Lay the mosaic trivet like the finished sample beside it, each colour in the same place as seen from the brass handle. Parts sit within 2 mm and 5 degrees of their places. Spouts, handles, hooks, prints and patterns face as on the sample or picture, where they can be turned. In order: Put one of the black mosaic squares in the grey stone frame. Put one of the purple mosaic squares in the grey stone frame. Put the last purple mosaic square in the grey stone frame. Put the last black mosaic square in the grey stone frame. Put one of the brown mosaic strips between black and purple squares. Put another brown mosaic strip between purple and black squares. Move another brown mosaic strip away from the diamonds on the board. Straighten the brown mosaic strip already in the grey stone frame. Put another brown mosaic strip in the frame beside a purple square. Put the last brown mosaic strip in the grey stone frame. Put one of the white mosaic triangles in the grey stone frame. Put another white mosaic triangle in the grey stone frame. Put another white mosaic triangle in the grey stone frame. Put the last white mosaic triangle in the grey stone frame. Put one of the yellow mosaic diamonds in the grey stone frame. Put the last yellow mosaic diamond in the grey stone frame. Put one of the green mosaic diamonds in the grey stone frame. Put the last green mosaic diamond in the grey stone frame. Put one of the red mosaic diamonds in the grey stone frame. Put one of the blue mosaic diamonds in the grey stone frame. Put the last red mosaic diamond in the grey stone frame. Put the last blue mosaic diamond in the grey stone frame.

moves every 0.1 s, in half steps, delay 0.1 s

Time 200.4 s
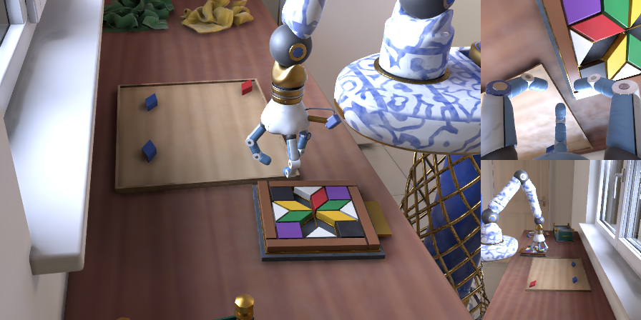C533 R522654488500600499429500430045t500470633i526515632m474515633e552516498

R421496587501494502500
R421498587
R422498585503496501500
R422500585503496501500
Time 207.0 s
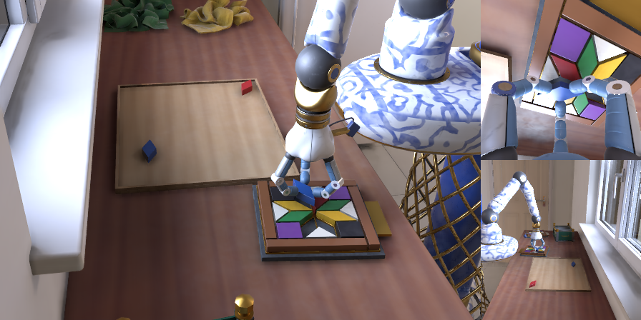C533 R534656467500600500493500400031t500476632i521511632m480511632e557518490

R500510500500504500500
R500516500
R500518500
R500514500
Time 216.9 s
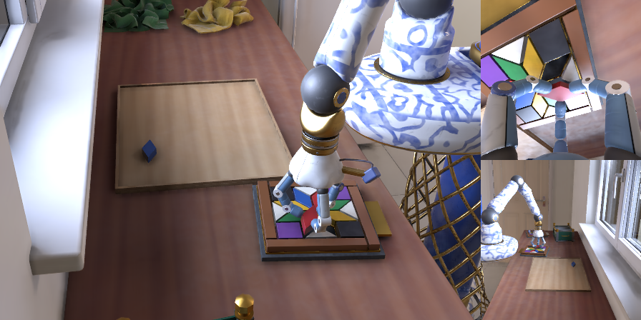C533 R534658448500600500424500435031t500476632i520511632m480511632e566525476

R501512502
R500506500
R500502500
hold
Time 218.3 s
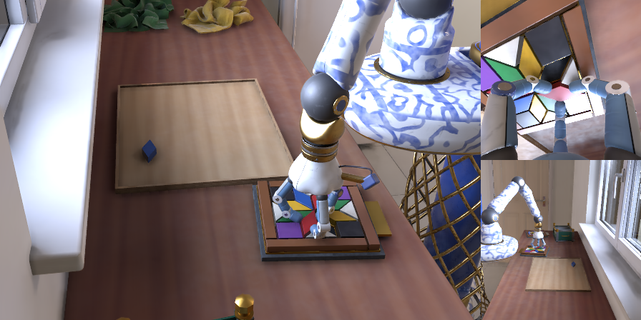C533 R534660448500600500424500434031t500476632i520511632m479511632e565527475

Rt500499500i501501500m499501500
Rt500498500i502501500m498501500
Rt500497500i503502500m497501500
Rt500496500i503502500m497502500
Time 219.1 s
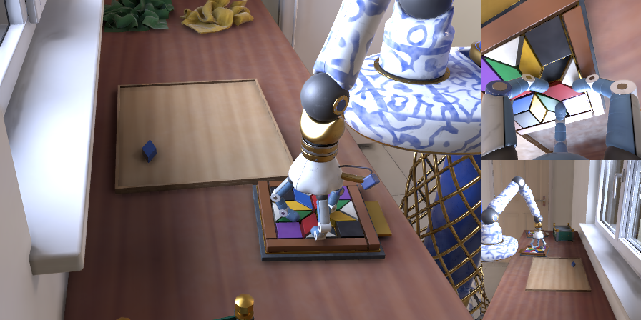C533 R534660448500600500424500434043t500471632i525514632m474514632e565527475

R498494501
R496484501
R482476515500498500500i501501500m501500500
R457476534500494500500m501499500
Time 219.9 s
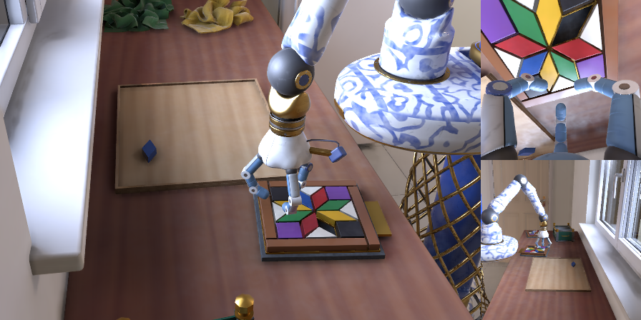C533 R519654460500600500430500429045t500470633i526515632m474515633e558523483

R407496573501486502500
R407498573501486502500
R409500572500486500500
R408500575500486500500
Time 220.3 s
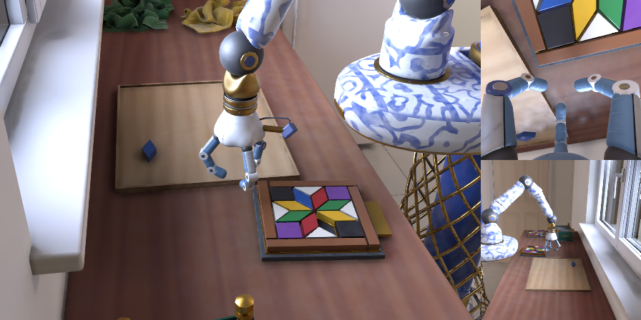C533 R500654475500600500438500422045t500470633i526515632m474515633e545524493

R408502575501488502500
R409502572501488502500
R409504572501486502500e452532538
R409508572501486502500
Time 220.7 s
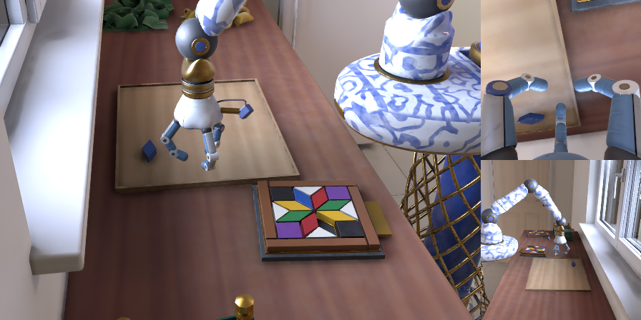C533 R481654490501600500445500416045t500470633i526515632m474515633e534529503

R411510572501486502500
R412512569499488503500
R424514561499490503500
R441518548501492502500
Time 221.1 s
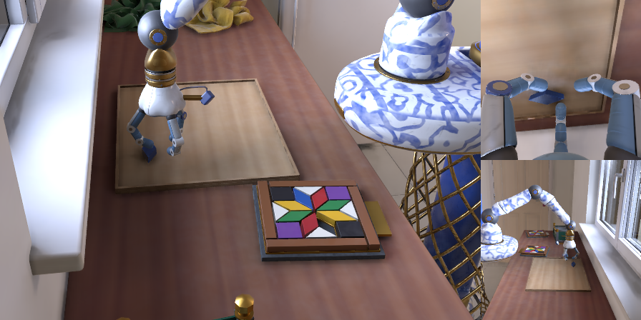C533 R462657505500600500454500411045t500470633i526515632m474515633e524538512

R462516530501494502500
R481510513
R494504502
R499502498
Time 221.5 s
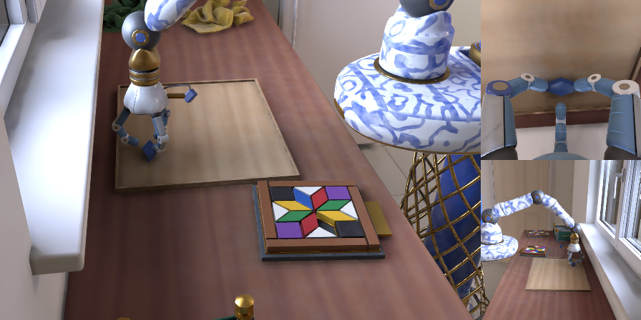C533 R455660511500600500457500410045t500470633i526515632m474515633e519545517

R500500500500500500500
hold
hold
R502510499t500503500i496498500m504498500
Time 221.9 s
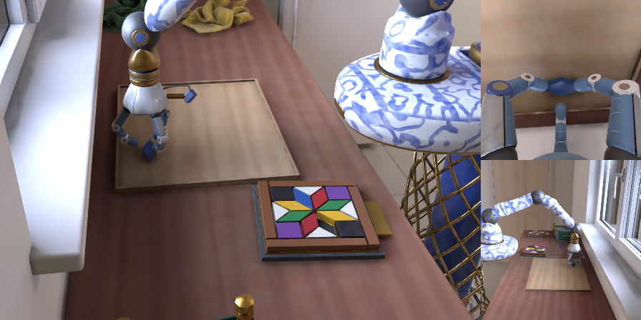C533 R455660511500600500457500410045t500470633i526515632m474515633e519546517

R499518498
R499518498t500505500m504497500
R500508500t500505500i496498500m504497500
Ri496498500m504497500
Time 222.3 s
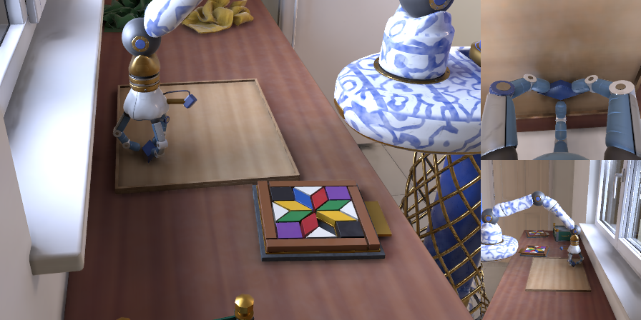C533 R455663510500600500457500410037t500474633i523513632m478513633e518548517

Rt500503500i496498500m505498500
R500500500t500500499i500500501m501500500
Ri498499499m503499498
Rt500501498i496498497m504498497
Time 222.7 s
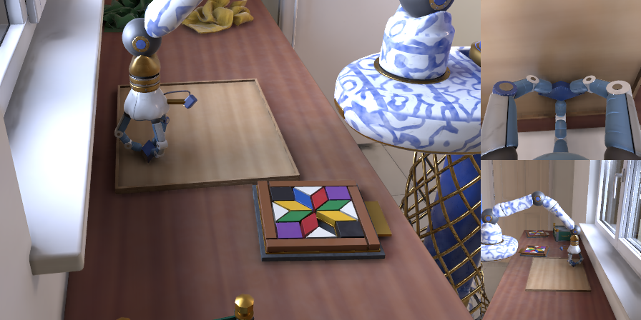C533 R455663510500600500457500410032t500476632i521512633m480511633e518548517

Rt500501499i497499498m503499498
R500498500t500501500
R500488500
R502478499
R507472495500498500500
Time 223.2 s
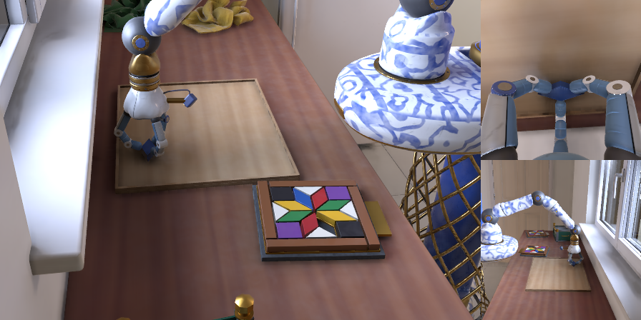C533 R455661510500600500457500410032t500476632i521511632m480511632e518547517

R517470488m503499499
R541474471500494500500
R563478457500492500500
R578482445500490500500
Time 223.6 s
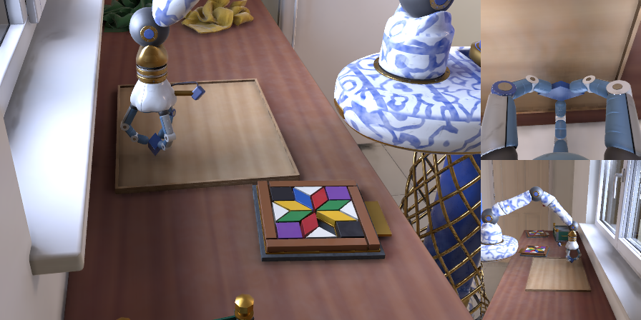C533 R461656506500600500460499408032t500476632i521511632m480511632e521541515

R585486440502490499500m503498498
R588490437501490497500i496499498
R588492437499488498500
R589494439499488498500
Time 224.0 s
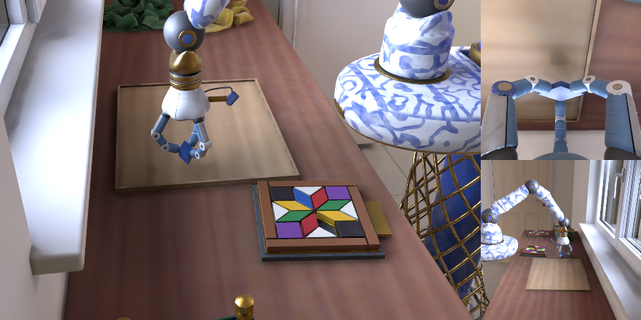C533 R479653494500600500467500406031t500476632i521511632m480511632e530530509

R588494437499490498500e547472460
R588496437500490500500
R588498437500488500500
R589498439501488497500
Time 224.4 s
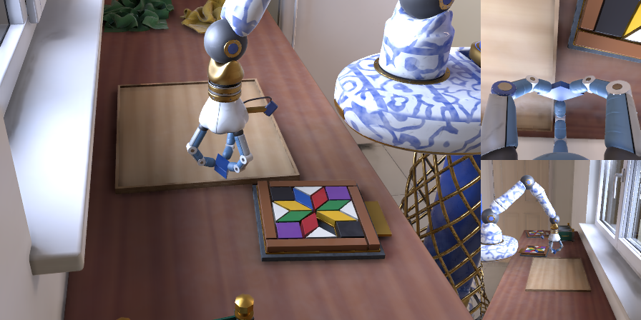C533 R498652480499600500475500403031t500476633i521511632m480510632e540524501

R587498440501490497500
R588500437499490498500
R588502437499490498500m503499499
R590504436499488498500
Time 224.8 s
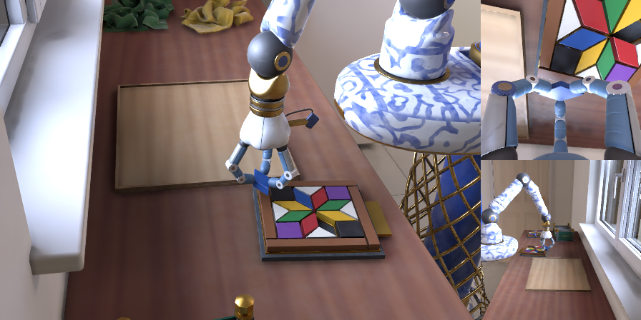C533 R516652468500600500482500402031t500476633i521511632m480510632e550520494

R590506436500488500500
R585508440500490500500
R579510447499492498500
R563512457499492498500
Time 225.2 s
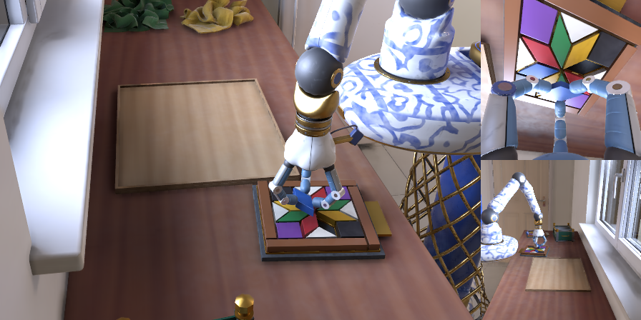C533 R532653456500600500489500401032t500476633i521511632m480511632e560520486

R544512470
R522510484500498500500
R509506495
hold
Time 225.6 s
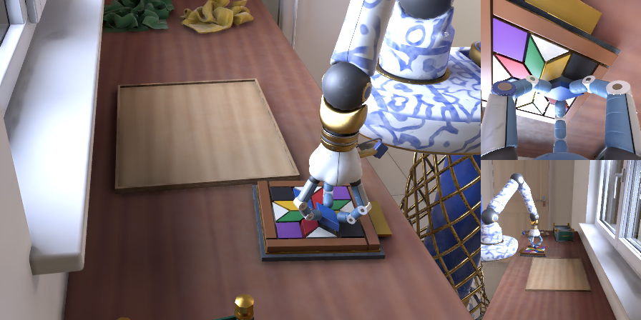C533 R542656449500600500493500400031t500476633i521511632m480511632e565521481

hold
hold
R500506500
R500514500
R500518500
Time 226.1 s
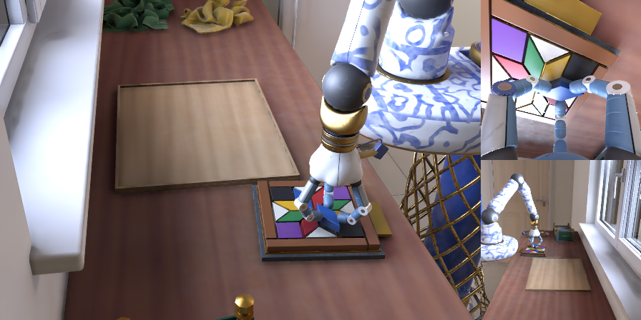C533 R542657449500600500493500400031t500476633i521511632m480511632e565522480

R500516500
R500512500
hold
R500502500
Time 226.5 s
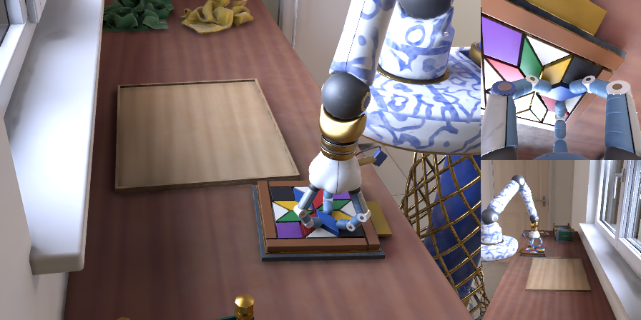C533 R542660449500600500493500400031t500476633i521511632m480511632e564524478

hold
hold
Ri497499498m502499499
Ri499500500m501500500
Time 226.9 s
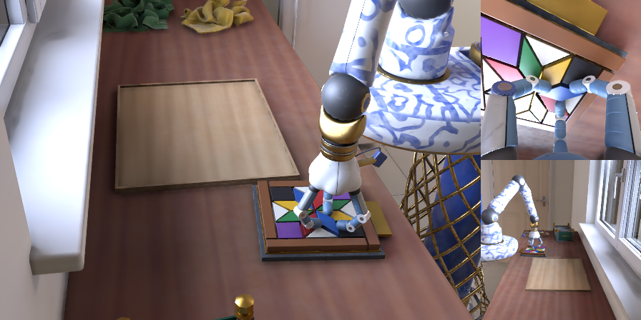C533 R542660449500600500493500400031t500476632i521511632m480511632e564524478

Rt500499500i501500500m499500500
Rt500498500i501501500m499501500
Rt500497500i502501500m498501500
Rt500497500i503502500m497502500
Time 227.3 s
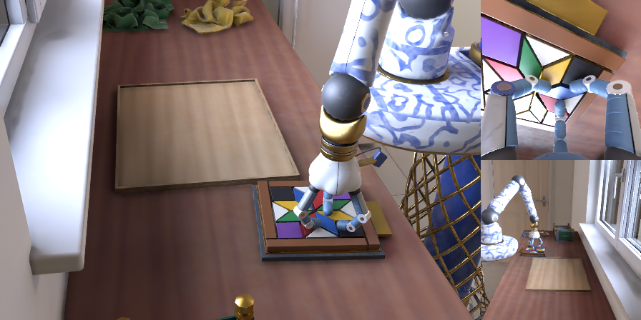C533 R542660449500600500493500400033t500475632i521512632m479511632e564524478

Rt500493501i505503500m493504500
Rt500489505i510506506m487508507
Rt500483510i510506509m485510510
Rt500486508i509506509m485510511
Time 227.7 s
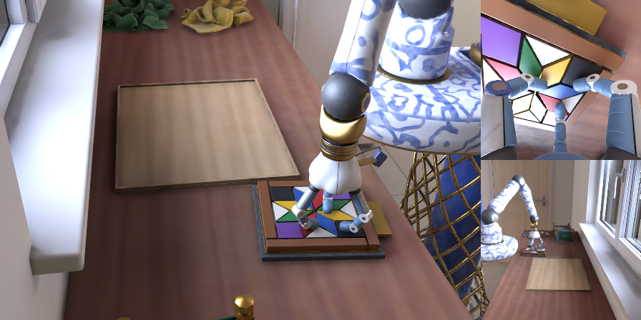C533 R542660449500600500493500400046t500467634i527515634m474514634e564524478

Rt500491504i509506507m485510509
Rt500492501i508506505m485510507
Rt500499498i508506504m485510506
Ri509506504m485510506
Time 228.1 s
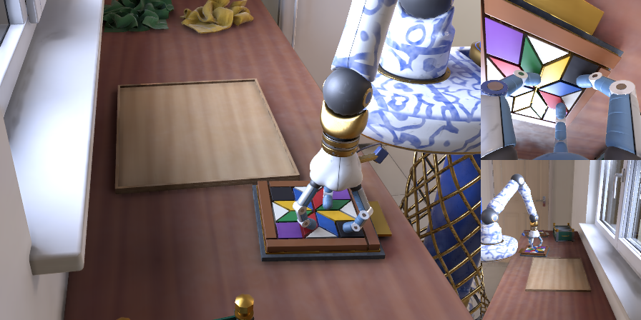C533 R542658449499600500493499400060t500457639i531518640m469517639e564523479

Rt500505499m484510506
Rt500504502i509505504m484510506
R500518500m484510506
R501510504t500500503i508504503m484510506
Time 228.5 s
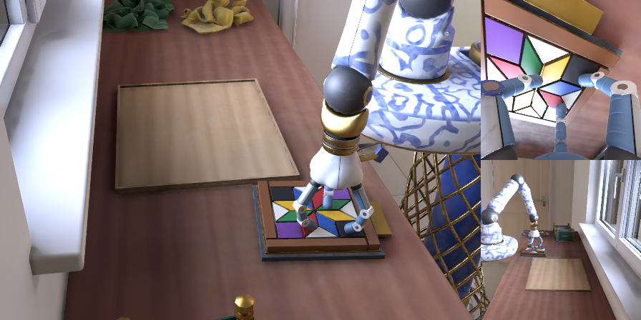C533 R542658449499600499493499400061t500461639i534520641m468519640e565522480

R506500511m484510505
R519486529i506502501
R532472550i498498498
R543458563i494496497m499499499
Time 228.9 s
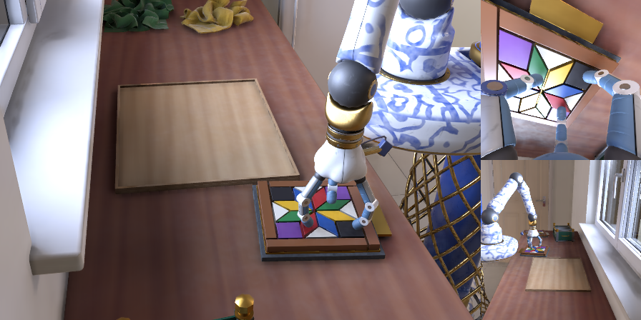C533 R545655453499600500493500400077t500461641i541524644m455527645e566520482

R547452566m510493497
R539460556m512492496
R529470541m510494497
R517484524
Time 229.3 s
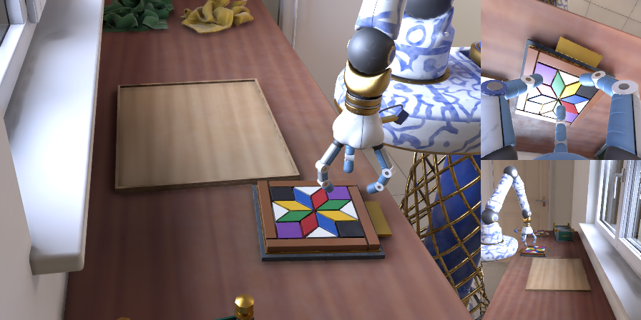C533 R554646465500600500493499400066t500461641i535520641m463521642e572510492

R508494510
Ri499500500
R500498500
hold
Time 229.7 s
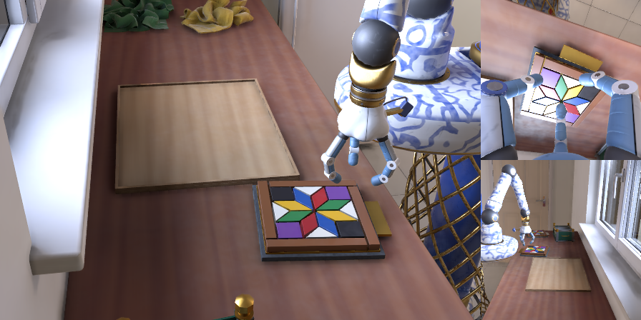C533 R556645467500600500493500400063t500461641i534520641m466520641e574508495

hold
R504494492
R510488480
R521486457
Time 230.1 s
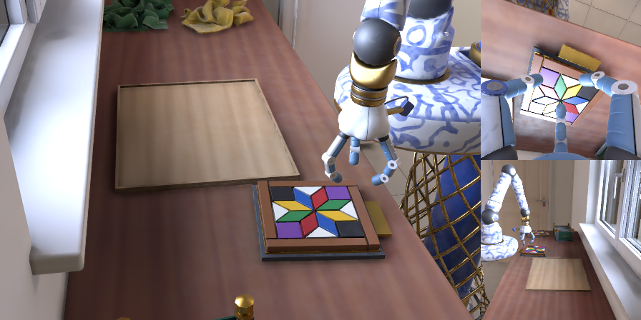C533 R556644466500600500493500400063t500461641i534520641m466520641e575507495

R529490437e529508475
R532498429e528514465
R531504432e523518462
R524510447
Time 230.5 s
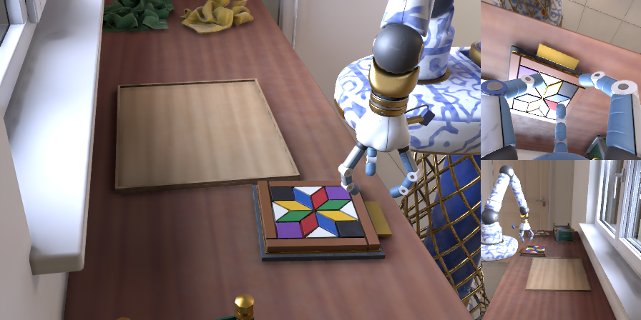C533 R562643453500600501493501400063t500461641i534520641m466520641e580509490

R517514464
R509510482
R502504495
hold
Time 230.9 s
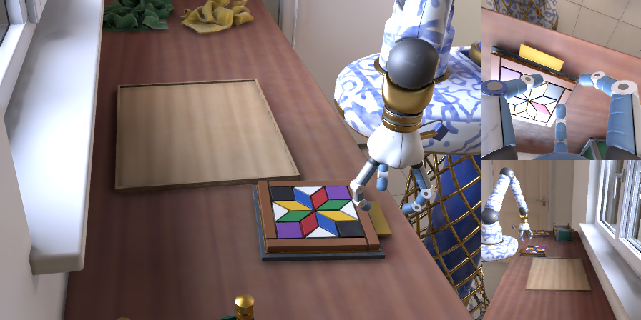C533 R565645447500600501493501400063t500461641i534520641m466520641e582512485

hold
R500500500
hold
R502500499
R508496499
R519492500
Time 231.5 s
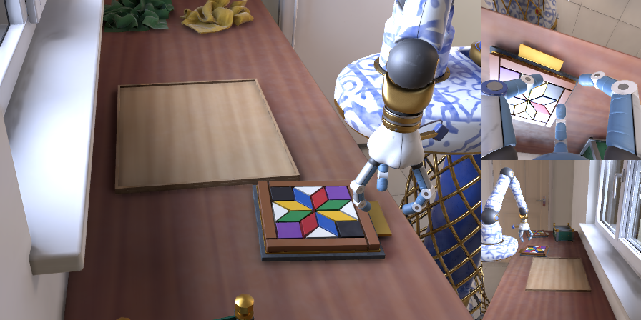C533 R565645447500600500493500400063t500461641i534520641m466520641e582512485

R535492498
R547496496
R544504497
R533508497
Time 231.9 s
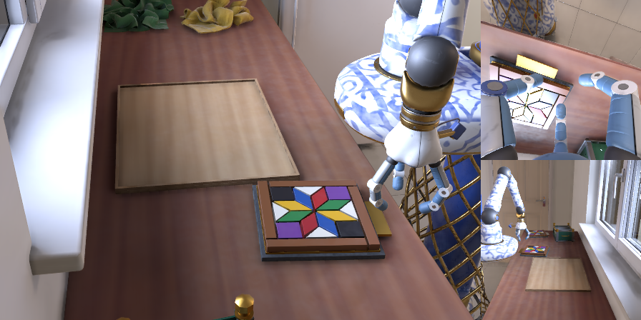C533 R572644446500600500493500400063t500461641i534520641m466520641e586511486

R516506498
R506502498
hold
R500500500
hold
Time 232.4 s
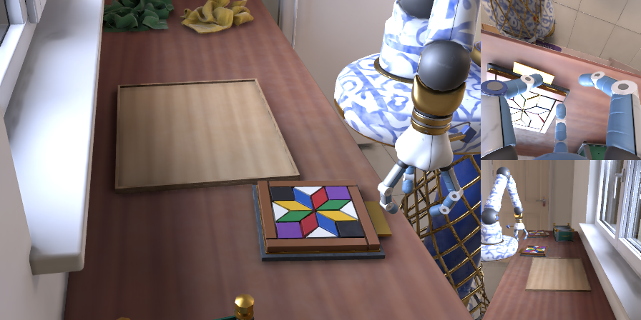C533 R576645446500600500493500400063t500461641i534520641m466520641e588512484

hold
R492502501t500504495i496497494m504498494
R484506502t500505494
R469510502i496497494m504498494
R456514501i496498496m504498496
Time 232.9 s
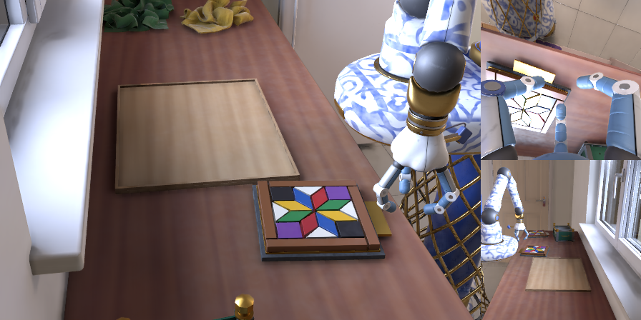C533 R573646446500600500493500400054t500465636i530517636m470517636e587512484

R441518502i496498497m504497497
R434522504t500501498i496498498m504497498
R429522504t500502497i497498499m503498499
R429522504t500504498i496498500m504498500
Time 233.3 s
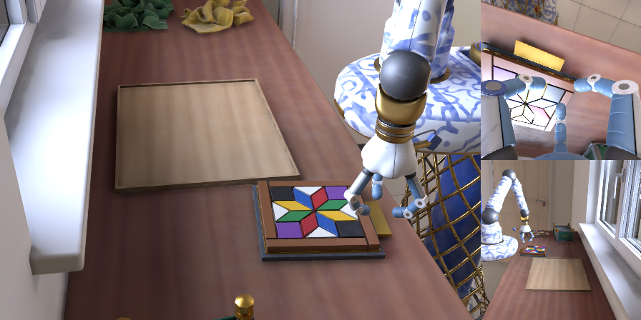C533 R561650446500600500493500400046t500466634i526515632m474515633e579515482

R429522504t500504499i496498500m504498500
R430522506t500504500i496498500m504498500
R432522505t500503500i496498500m504498500
R436520504t500504500i496498500m504498500
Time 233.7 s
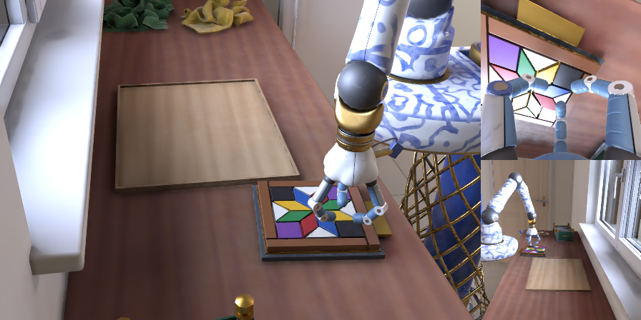C533 R546655447500600501493501400037t500471633i521513632m479512632e569520480

R446516502t500505500i496498500m504498500
R458512502t500505500i496497500m504497500
R471510502498502501500t500505500i496497500m504497500
R479506501t500504500i496497500m504497500
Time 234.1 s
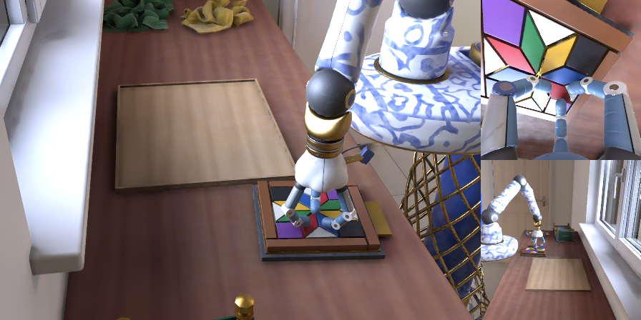C533 R536658448500600500493500400026t500476633i517510632m483510633e561524480

Rt500504500i496498500m504498500
R496500501t500504500i496498500m504498500
R500500500t500505500i496498500m504498500
Rt500505500i496498500m504498500
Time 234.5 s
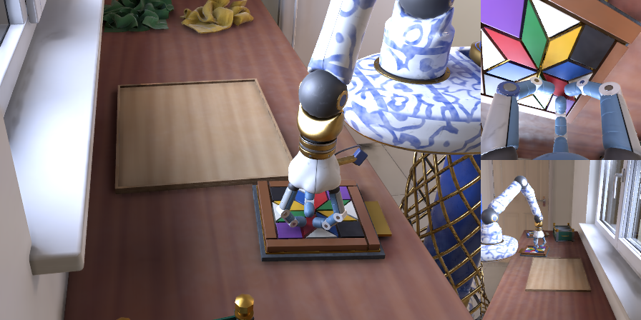C533 R534659448500600500492500400016t500481633i512507633m487507633e559525480

Rt500505500i496498500m504498500
Rt500505500
Rt500505500
Rt500502498i497498498m503498498
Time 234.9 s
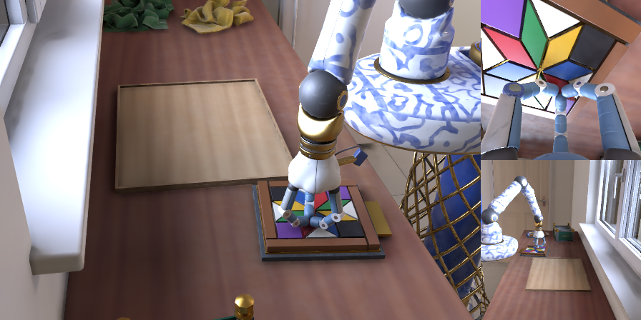C533 R534659448500600500492500400006t500488633i508505633m491505633e559525480

R500502500t500500499i499500500m501500500
R500506500t500501500i501500500m499500500
Rm499501501
R500502500
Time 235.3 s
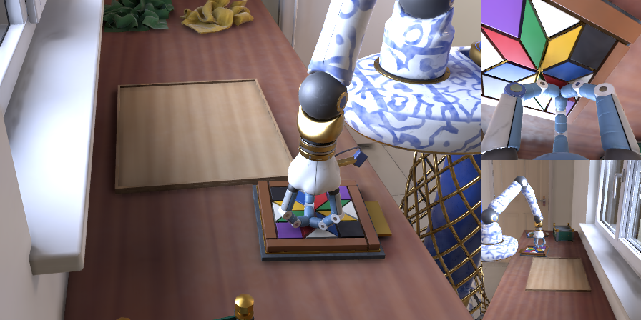C533 R534660448500600500492500400003t500490632i508505632m493504632e559526480

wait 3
R501502502m498501502
hold
R501500504
R501502504
R502502506m498501502
hold
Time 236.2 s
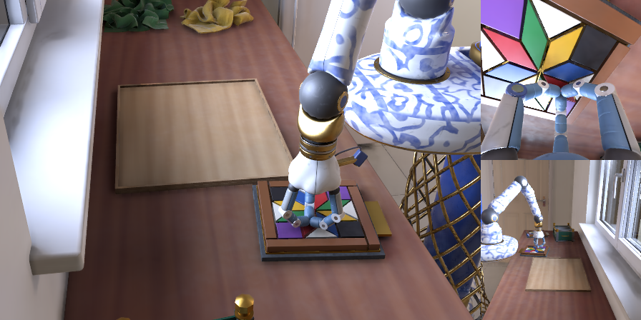C533 R534660448500600500492500400003t500491632i509505632m492505632e559526480

R501502504
R501502504
R501500504
Rm501499499
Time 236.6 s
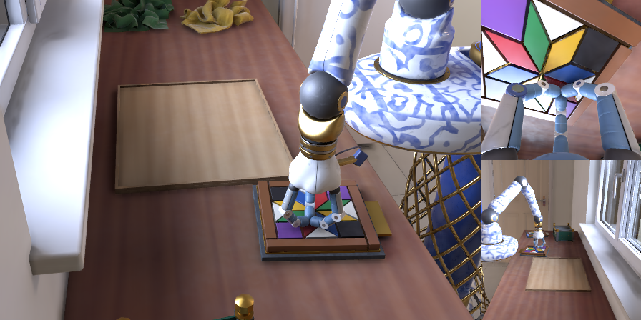C533 R534660449500600500492500400004t500491632i509505632m491506634e558526480

R501500502
hold
R501502502
hold
hold
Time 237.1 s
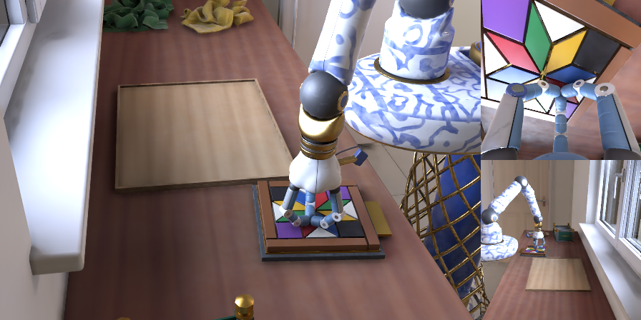C533 R534660449500600500492500400004t500491633i509505632m492505633e558525480

hold
R506492506t500494500i505503500m495503500
R513482519t500489500i509506500m490506500
R526466538t500484501i514508500m486508500
R536454553t500486501i512507500m488507500
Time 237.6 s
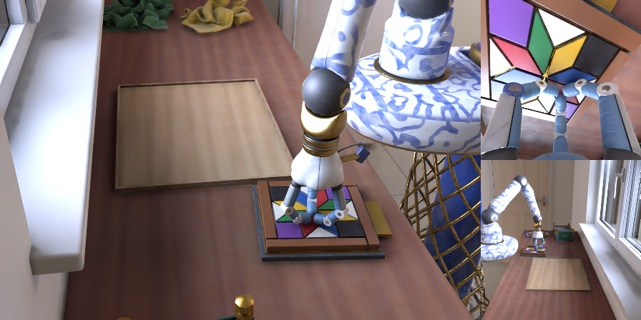C533 R536658451500600500492500400013t500485633i512507632m488507633e559523482

R541450562
R540454560t500497500
R532462548t500499499
R523472534t500500499
